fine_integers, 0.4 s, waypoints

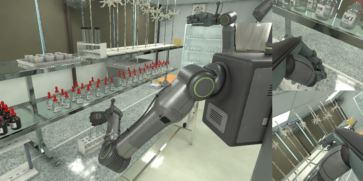R 723 5 861, 44 87 -23, 89 -38 25, 114, tips 18 -13 147, 25 124 148, 5 125 149, -15 125 145, -33 123 122. L 625 635 204, 75 -4 -66, -8 -100 -3, 3, tips 24 -40 149, 27 -59 147, 8 -63 147, -12 -51 67, -26 -50 61. Camera -456 571 793, 93 -17 -33, -17 -99 2
72308,476,86107,-16613,-13429,-15362,11420,1775,-1265,14699,2509,12407,14843,470,12464,14914,-1493,12508,14473,-3343,12295,12239,62492,63545,20433,28593,-1358,12880,326,2427,-4021,14894,2736,-5919,14748,780,-6335,14694,-1218,-5078,6692,-2623,-4986,6074

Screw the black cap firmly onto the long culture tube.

72514,703,86017,-16628,-13453,-15322,11420,1774,-1264,14699,2510,12407,14843,469,12464,14914,-1494,12507,14473,-3344,12294,12240,62347,63459,19903,28532,-1452,12559,0,2303,-7970,13103,2409,-4712,14175,613,-4869,13954,-1240,-5109,6666,-2579,-4987,6084
